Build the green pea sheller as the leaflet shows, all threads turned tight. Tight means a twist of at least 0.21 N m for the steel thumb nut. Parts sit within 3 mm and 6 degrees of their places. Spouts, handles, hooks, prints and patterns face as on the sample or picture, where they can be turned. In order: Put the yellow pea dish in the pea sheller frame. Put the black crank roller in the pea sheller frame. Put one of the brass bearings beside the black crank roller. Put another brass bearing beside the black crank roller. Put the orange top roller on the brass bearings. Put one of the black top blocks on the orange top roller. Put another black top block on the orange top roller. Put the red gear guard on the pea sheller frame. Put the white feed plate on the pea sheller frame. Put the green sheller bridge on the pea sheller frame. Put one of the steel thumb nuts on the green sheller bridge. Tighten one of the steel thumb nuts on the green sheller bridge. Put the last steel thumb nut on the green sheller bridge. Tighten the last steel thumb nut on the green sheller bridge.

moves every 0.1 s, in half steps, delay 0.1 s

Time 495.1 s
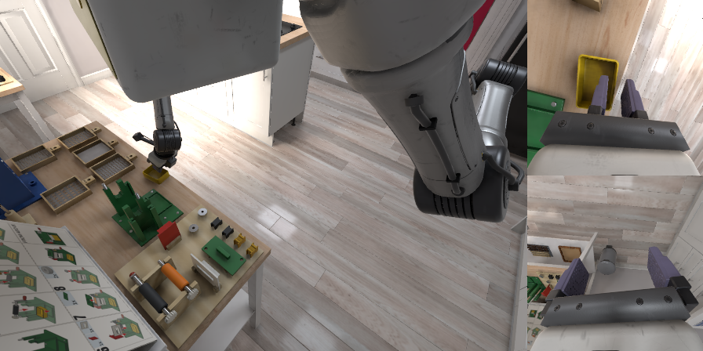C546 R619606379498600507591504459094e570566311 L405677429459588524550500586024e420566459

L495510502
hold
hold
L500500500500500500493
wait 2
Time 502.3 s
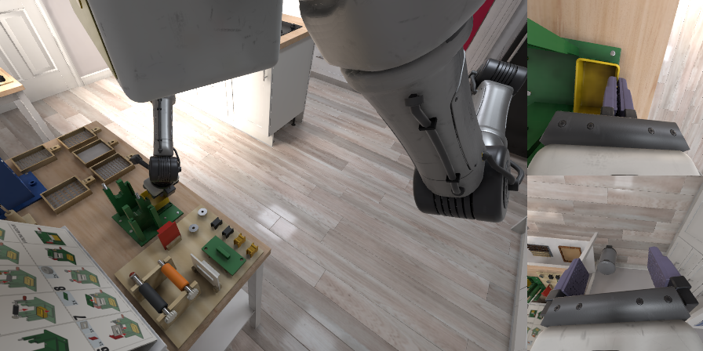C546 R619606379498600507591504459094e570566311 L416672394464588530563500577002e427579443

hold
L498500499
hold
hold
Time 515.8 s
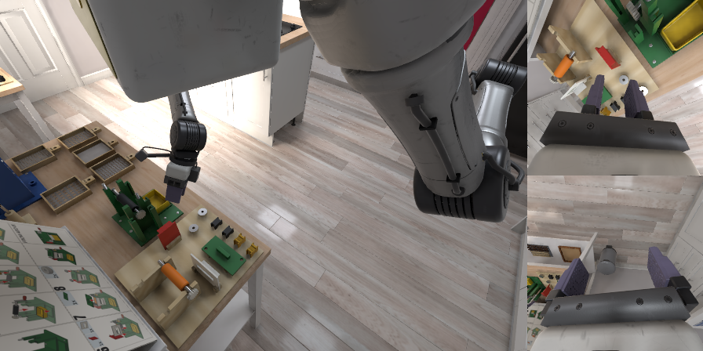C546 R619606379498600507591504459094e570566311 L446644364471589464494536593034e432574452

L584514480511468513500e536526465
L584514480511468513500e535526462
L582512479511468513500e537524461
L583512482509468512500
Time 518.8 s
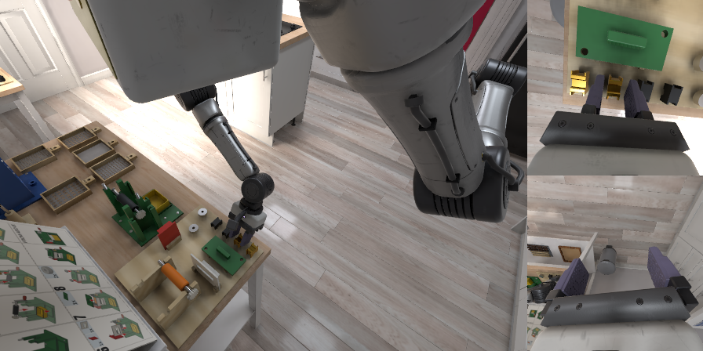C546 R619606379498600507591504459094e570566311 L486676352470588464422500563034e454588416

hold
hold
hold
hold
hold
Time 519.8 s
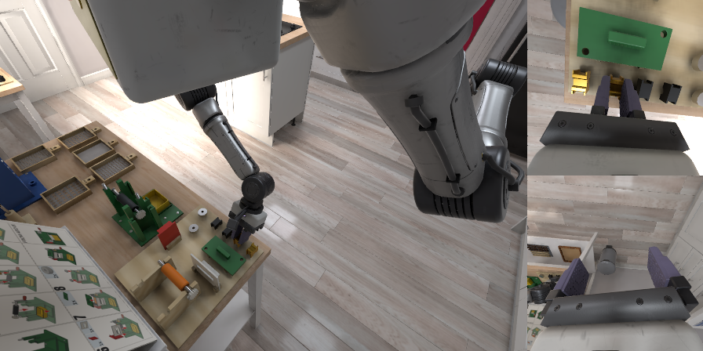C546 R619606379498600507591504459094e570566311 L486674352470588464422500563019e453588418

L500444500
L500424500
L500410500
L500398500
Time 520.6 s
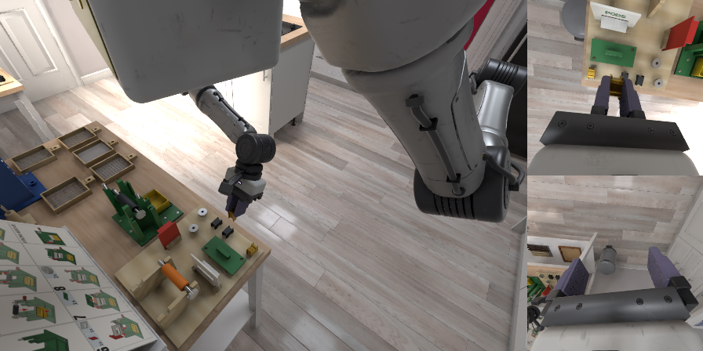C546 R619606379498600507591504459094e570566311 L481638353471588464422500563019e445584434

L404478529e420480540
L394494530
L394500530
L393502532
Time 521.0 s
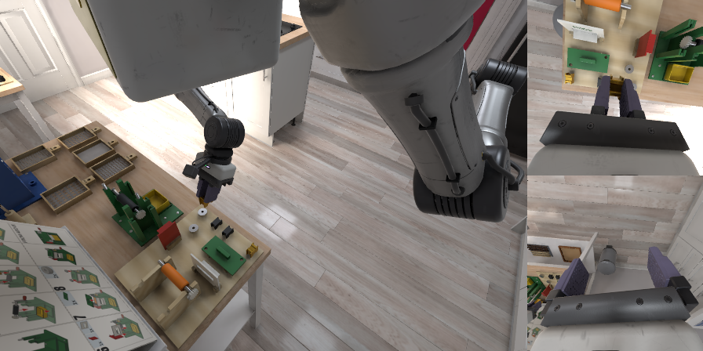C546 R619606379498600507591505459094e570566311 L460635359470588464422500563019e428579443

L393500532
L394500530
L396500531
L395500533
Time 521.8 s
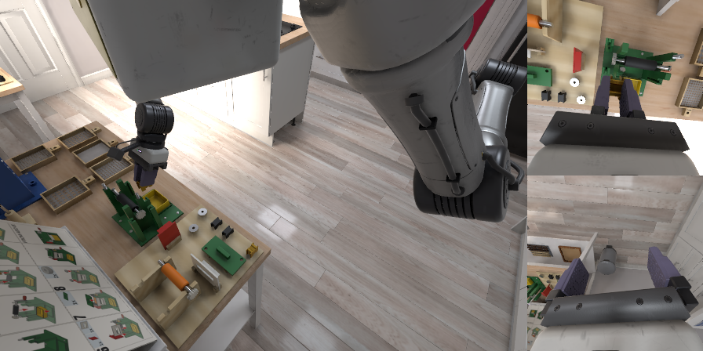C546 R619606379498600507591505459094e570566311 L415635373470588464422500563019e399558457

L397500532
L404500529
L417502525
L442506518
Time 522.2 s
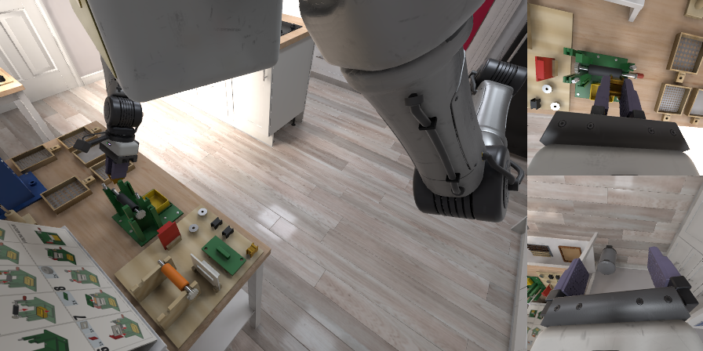C546 R619606379498600507591505459094e570566311 L395636379470588463422500563019e391547460

L464508512
L485506506
hold
hold
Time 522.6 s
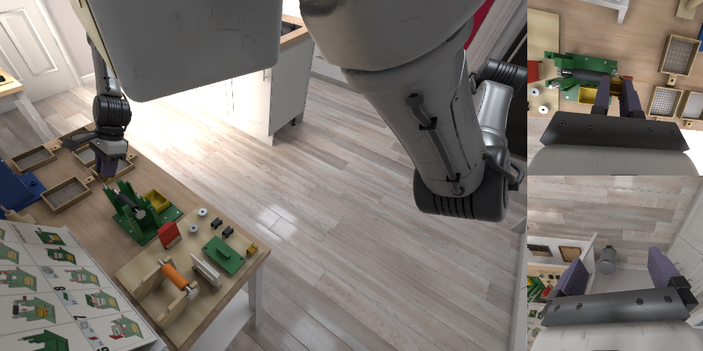C546 R619606379498600507591504459094e570566311 L390637381470588464422500563019e390546460

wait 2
L501510498
L503522499
L503532499
L502536501
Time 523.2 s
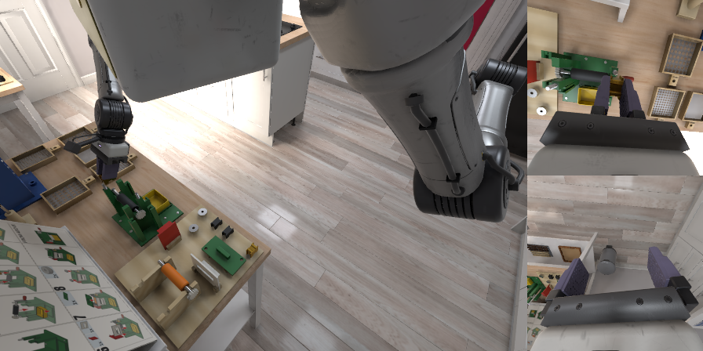C546 R619606379498600507591504459094e570566311 L390641381470588463422500563019e391548459

L500538500
L500538500
L500538500
L500538500
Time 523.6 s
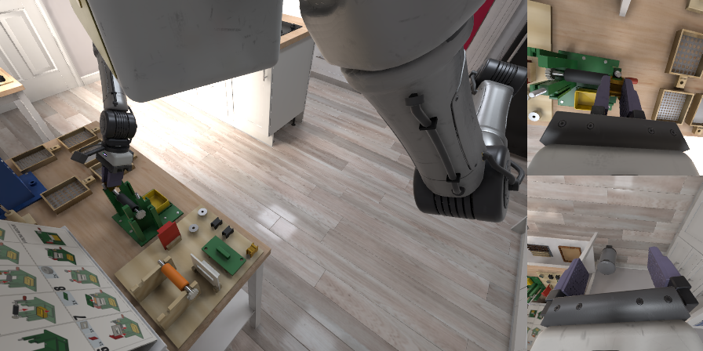C546 R619606379498600507591504459094e570566311 L390649381470588463422500563019e393553456

L500532500
L500524500
L499518502
L500516500
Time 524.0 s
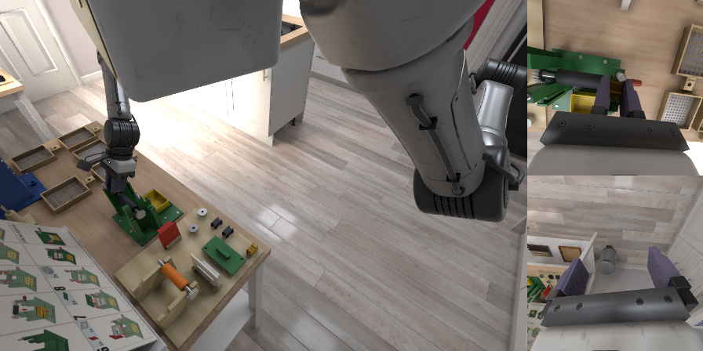C546 R619606379498600507591504459094e570566311 L390655381470588464422500563019e394556454

hold
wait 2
L500500500500500500510
L500500500500500500506
hold
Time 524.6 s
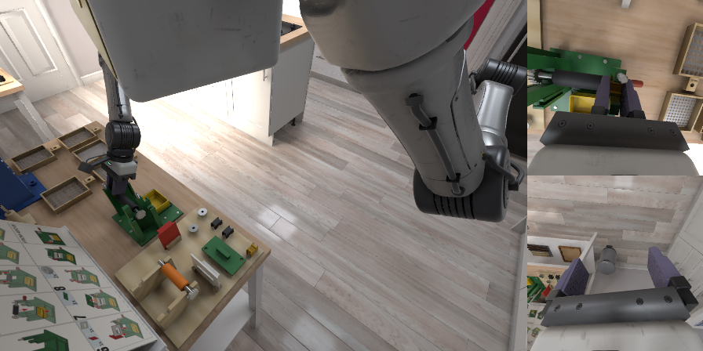C546 R619606379498600507591504459094e570566311 L390656381470588463422500563019e395557454

hold
hold
L500488500
L500472500
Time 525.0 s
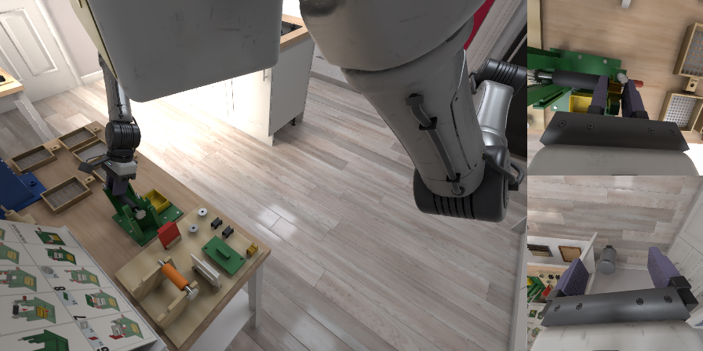C546 R619606379498600507591504459094e570566311 L390656380470588463422500563025e394556454

L499450502
L504432500500500500509
L530430491
L559442480
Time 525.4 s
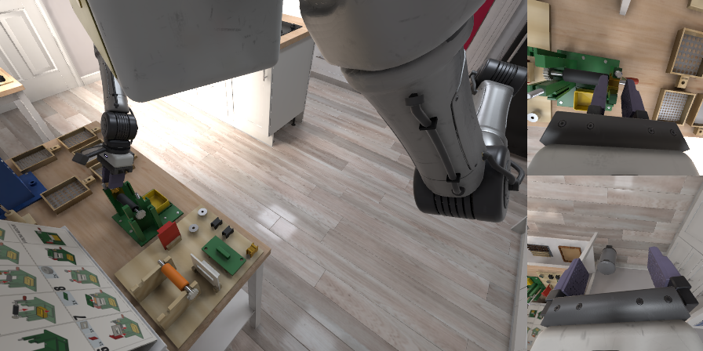C546 R619606379498600507591505459094e570566311 L391644381470588464422500563025e392550459

L587470471
L601496467
L606512465
L606514465
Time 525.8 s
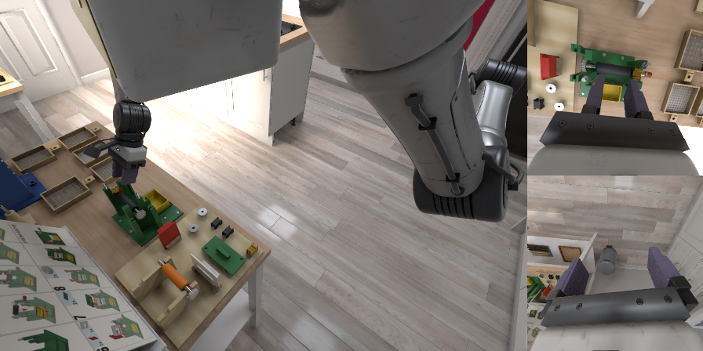C546 R619606379498600507591504459094e570566311 L409639375470588464422500563034e399558456

L605514467
L607514468
L607514468
L605514467
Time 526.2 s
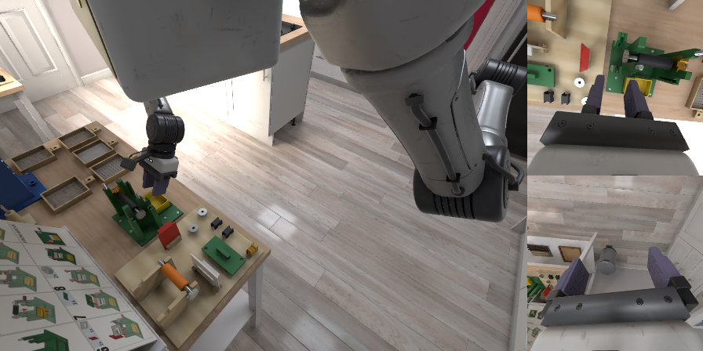C546 R619606379498600507591504459094e570566311 L432642368470588464422500563034e413570450

L604514466
L605514467
L605512467
L605512467e573534456
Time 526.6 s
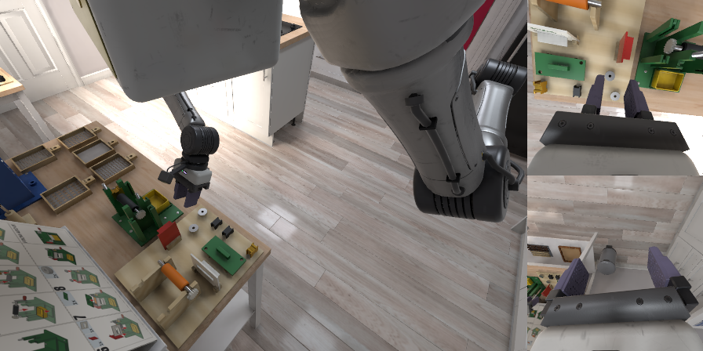C546 R619606379498600507591504459094e570566311 L454645360470588464422500563034e429579442

L605512467e572530453
L605514467
L605514467
L603518468
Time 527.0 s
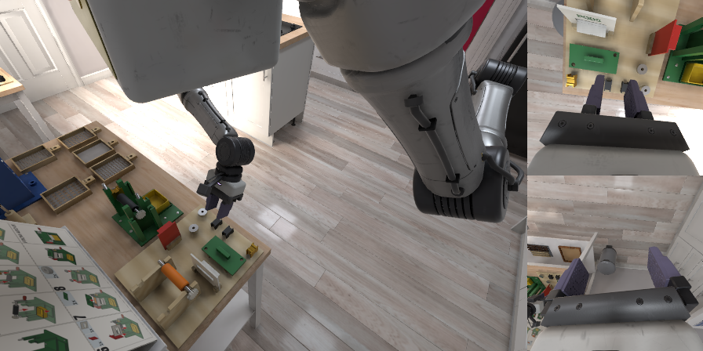C546 R619606379498600507591504459094e570566311 L477648353470588464422500563034e445585431

L594536470
L583556475
L557570484
L530574491
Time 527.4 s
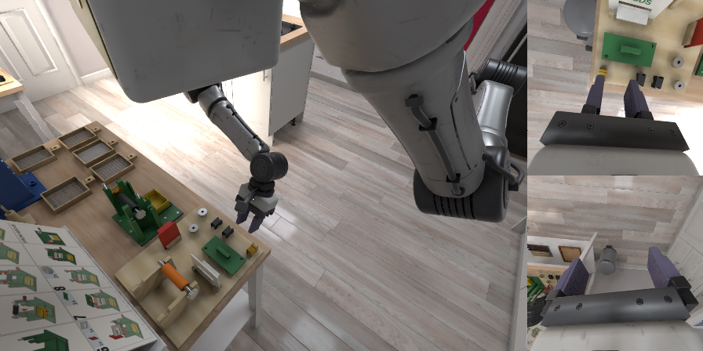C546 R619606379498600507591504459094e570566311 L496657347470588463423500563034e460586419

L508562498
L500540500
L500518500
hold
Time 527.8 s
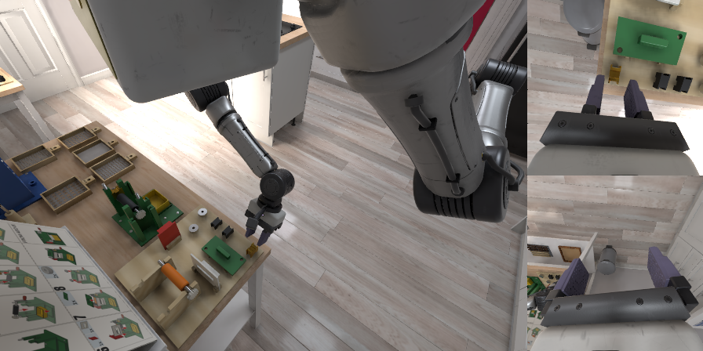C546 R619606379498600507591504459094e570566311 L498668347470588463422500563034e462587414

hold
hold
hold
L497508496
L495518493
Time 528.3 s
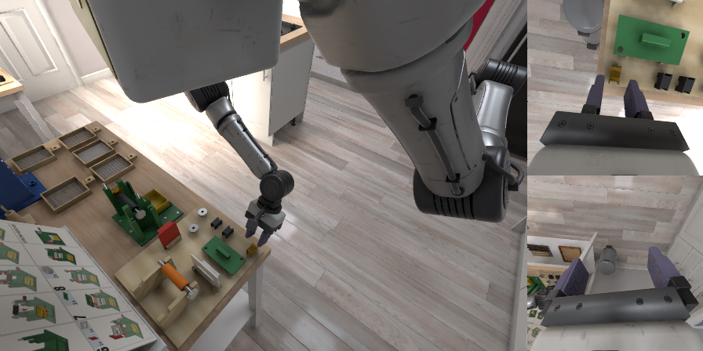C546 R619606379498600507591504459094e570566311 L498669347470588464422500563034e462587413

L491526488
L491530488
L492528489
L493522492
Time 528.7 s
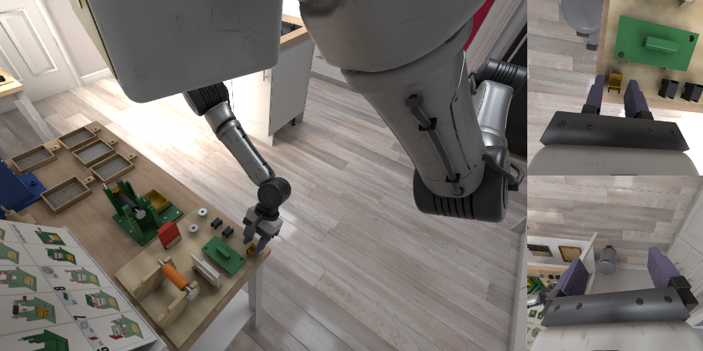C546 R619606379498600507591504459094e570566311 L496675344470588464422500563034e463587408

L494512494
hold
hold
L502500501500500500466
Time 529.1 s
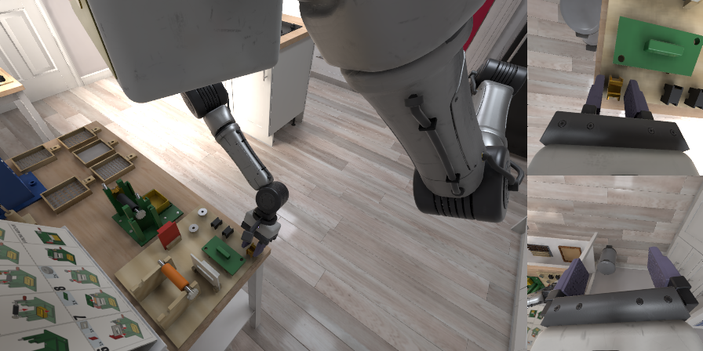C546 R619606379498600507591504459094e570566311 L496677343470588464422500563034e463587407

hold
hold
hold
hold
hold
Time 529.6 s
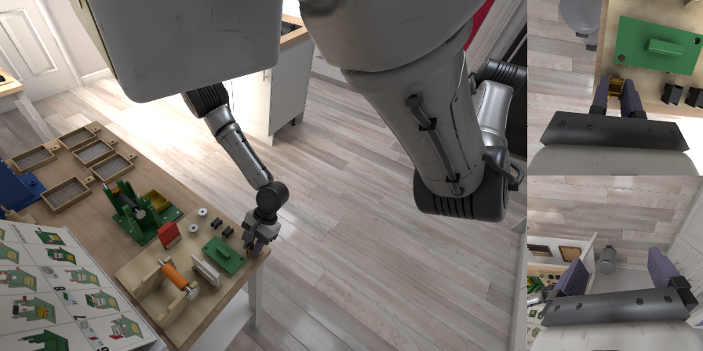C546 R619606379498600507591504459094e570566311 L496677343470588463422500563019e463587407

hold
hold
L500488500
L500474500
L500458500
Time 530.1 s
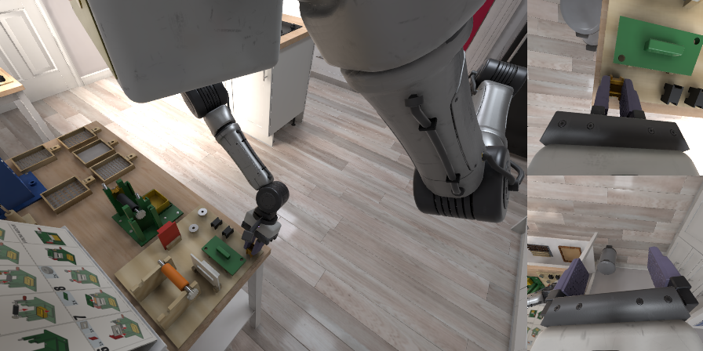C546 R619606379498600507591504459094e570566311 L496675343470588464422500563019e462587409

L500444500
L500424500
L500408500
L500398500
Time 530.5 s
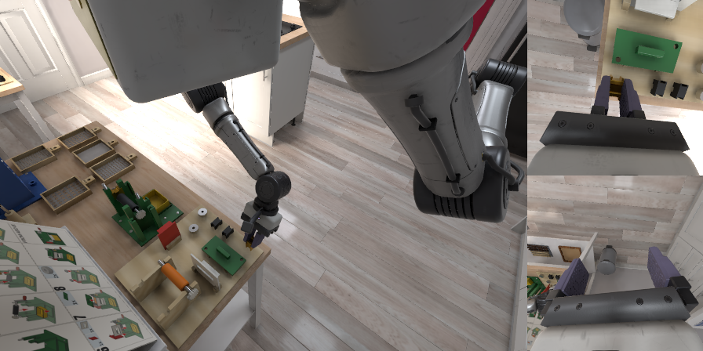C546 R619606379498600507591505459094e570566311 L496661343470588464422500563019e459587417

L497396501
L476400505
L453414510
L421446518
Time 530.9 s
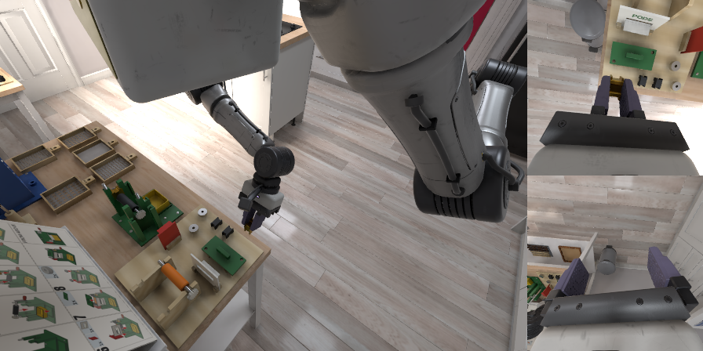C546 R619605379498600507591504459094e570566311 L493640344471588464422500563019e455586426

L402478523
L391496524
L392500525
L392500525500500500500
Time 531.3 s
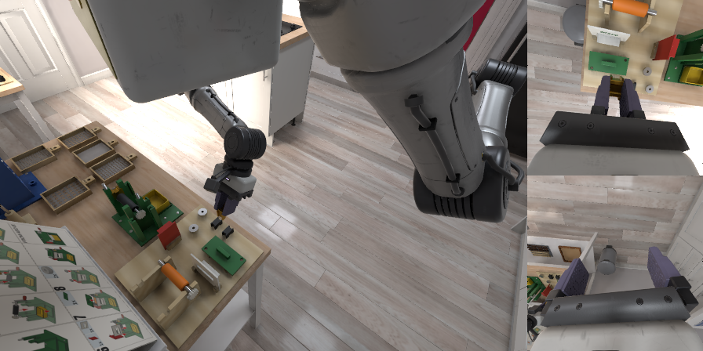C546 R619606379498600507591505459094e570566311 L472635349470588463422500563019e439584435

L392500525
L392502525
L394502526
L394500526e417462530
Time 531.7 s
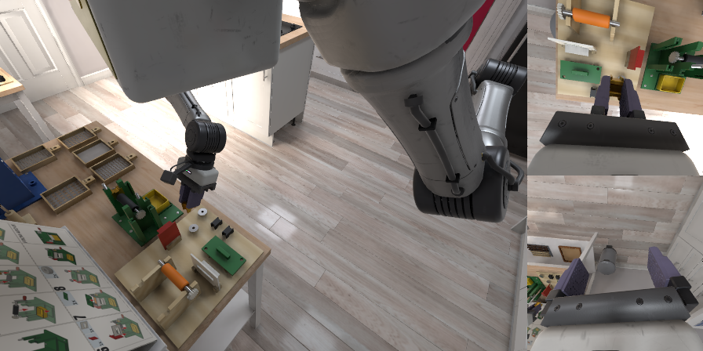C546 R619606379498600507591505459094e570566311 L450635355471588463422500563019e422578443

L394498526
L391500527
L394500526
L402502523
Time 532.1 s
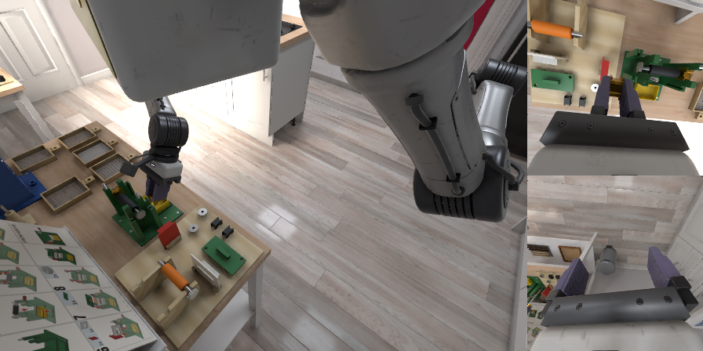C546 R619606379498600507591505459094e570566311 L427635360471588464422500563019e406568449

L418504521
L441506515
L466508508
L485506503
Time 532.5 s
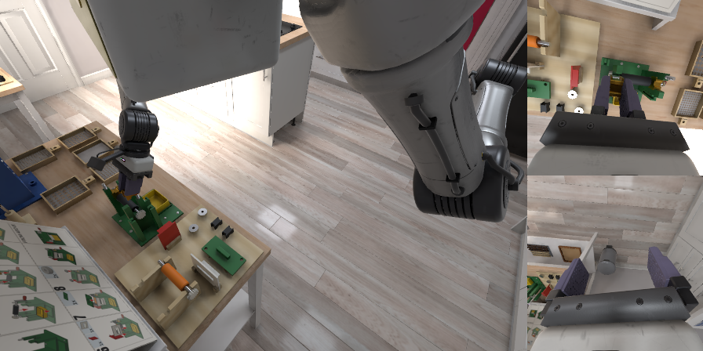C546 R619606379498600507591505459094e570566311 L411636364470588463422500563019e399562451

hold
hold
hold
hold
L503510499
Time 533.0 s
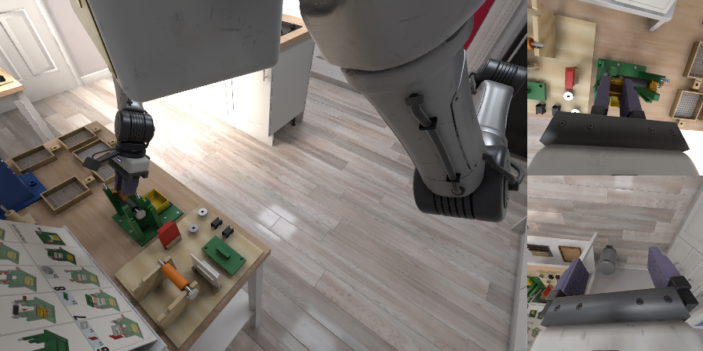C546 R619606379498600507591504459094e570566311 L410637364470588464422500563019e399562451

L503522499
L503532499
L502536501
L500538500
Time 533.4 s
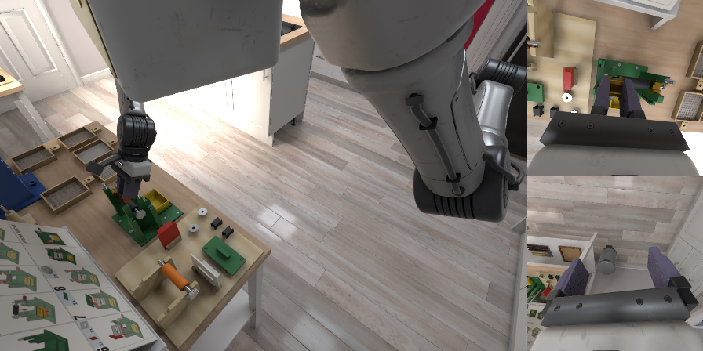C546 R619606379498600507591504459094e570566311 L410642364470588463422500563019e401564450

L500538500
L500538500
L500538500
L500532500
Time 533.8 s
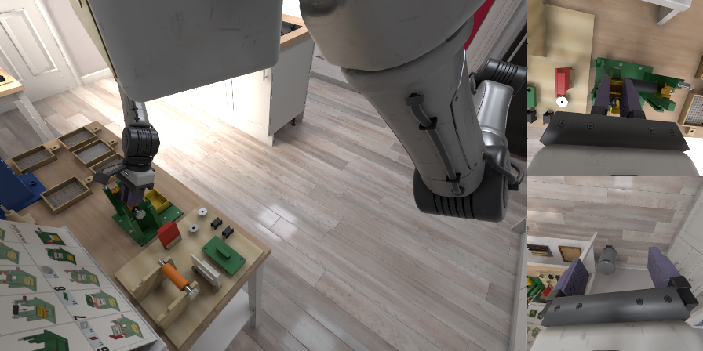C546 R619606379498600507591504459094e570566311 L410650364470588463422500563019e403567447

L500524500
L500520500
L500516500
hold
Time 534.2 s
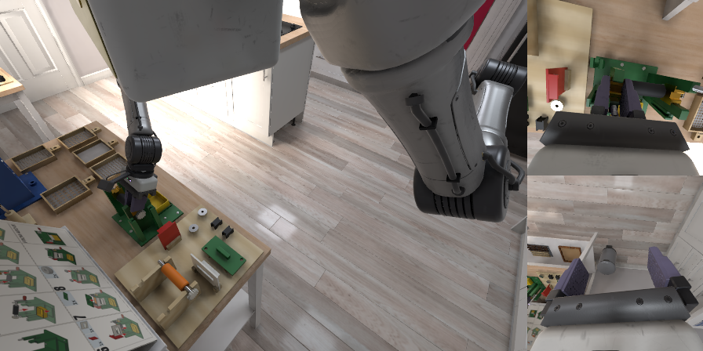C546 R619606379498600507591504459094e570566311 L410656364470588464422500563019e404569446

L500502500
hold
hold
hold
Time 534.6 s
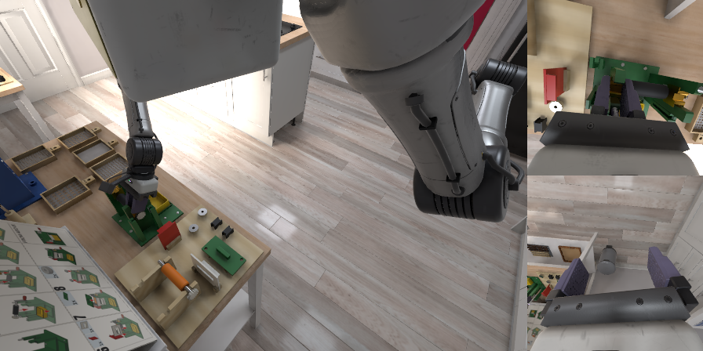C546 R619606379498600507591504459094e570566311 L410656364470588464422500563019e404569446

L500500500499498502510
L500500500499498502506
L499500502500500500500
hold
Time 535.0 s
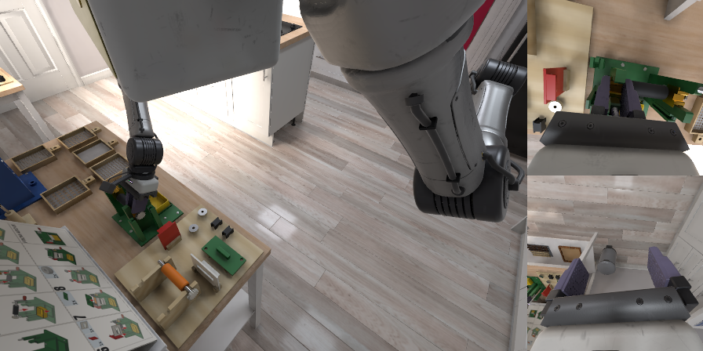C546 R619606379498600507591504459094e570566311 L410656364470588463422500562024e405569446

L500500500
hold
L500494500
L500482500
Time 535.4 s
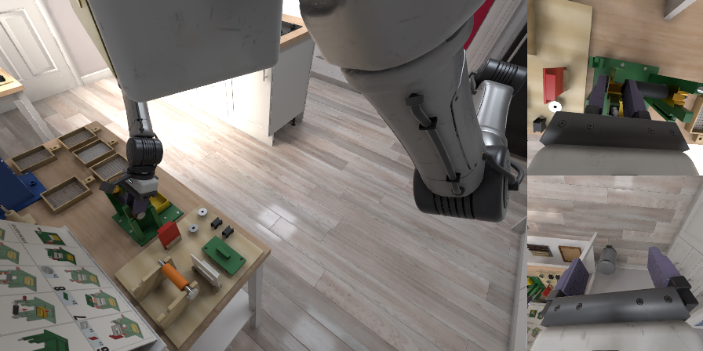C546 R619606379498600507591504459094e570566311 L410656364470588463422500563025e404569446

L500462500
L500438500
L502430497498502499517
L509440489497506496500
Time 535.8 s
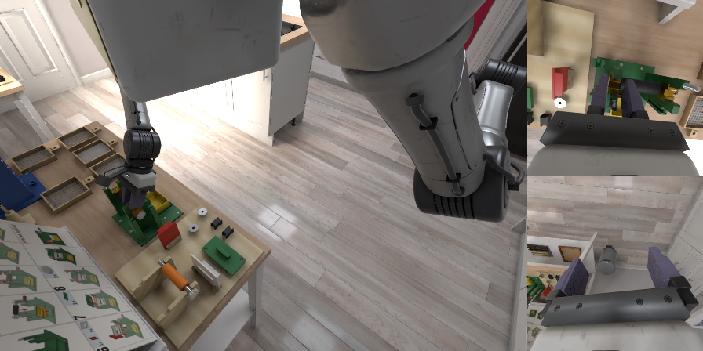C546 R619606379498600507591504459094e570566311 L410646364470588463422500563025e401565449

L518460480497514494500
L524478472491524491500
L530494466491530488500
L535504462489532487500
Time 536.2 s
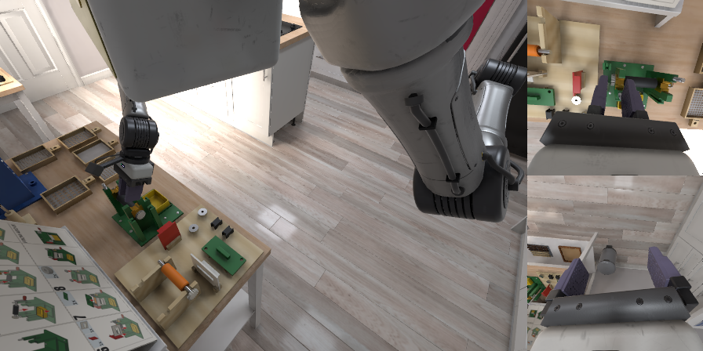C546 R619606379498600507591504459094e570566311 L414639360471588463431507572025e405568448

L536508460489532487500
L537510461489532487500
L536512460489534487500
L537512459489534487500
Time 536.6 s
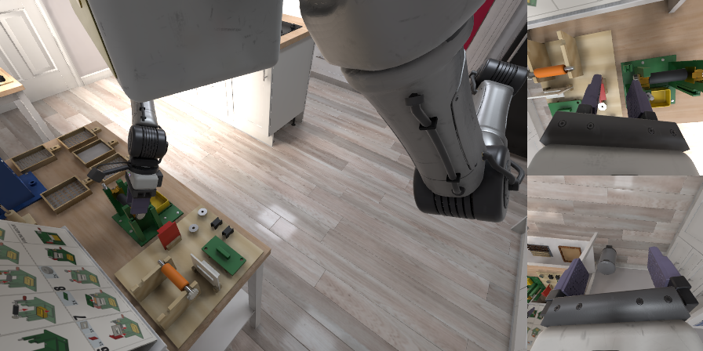C546 R619606379498600507591504459094e570566311 L422641351470588463451519585042e415576442

L536510460492532486500
L536510460492532486500
L536510460489532487500
L537512461489532487500
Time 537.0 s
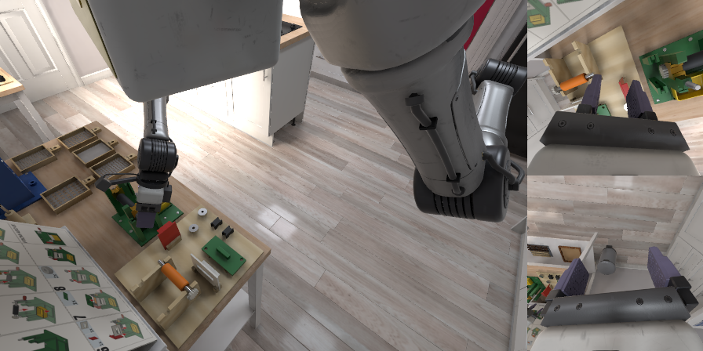C546 R619606379498600507591504459094e570566311 L429643343470589464476529593042e427582435

L537512461489532487500
L536510460489532487500
L536510460489532487500
L537512459489532487500
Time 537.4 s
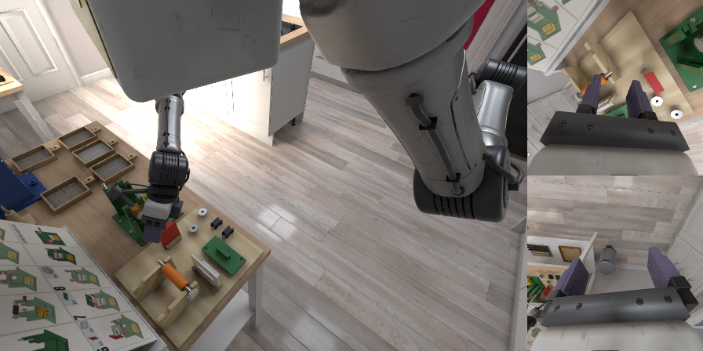C546 R619606379498600507591504459094e570566311 L437645334470589464501538593042e439586428

L538514460490532485500
L537518461490532485500
L533522466489532487500
L528524470489532487500
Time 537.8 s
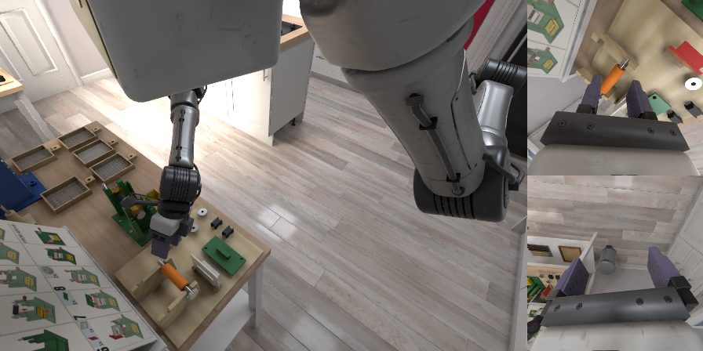C546 R619606379498600507591504459094e570566311 L445649326471589464527543586042e452587420

L522526478491530488500
L516530484491530488500
L511530488491528488500e521500479
L506526494493520492500e510502485
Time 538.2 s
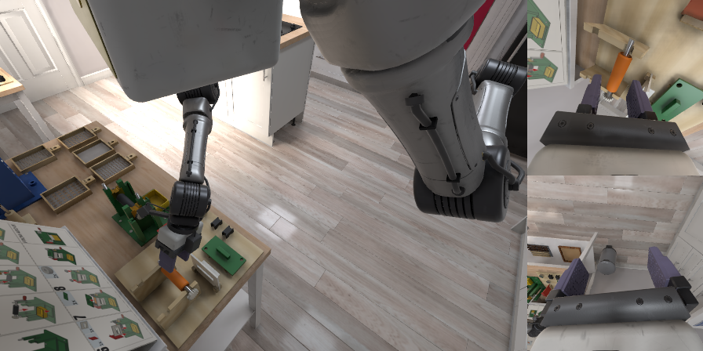C546 R619606379498600507591504459094e570566311 L449655321471589465550546574042e459587414

L502518497496510495500
hold
L500502500
hold
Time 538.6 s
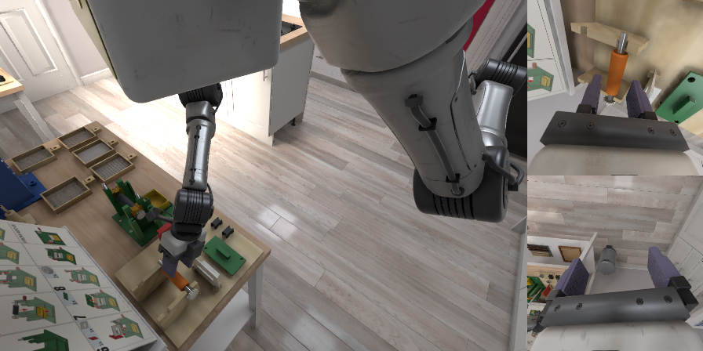C546 R619606379498600507591504459094e570566311 L450658321471589464556546569042e460587413

hold
hold
L497510496
L493520492
L491528488
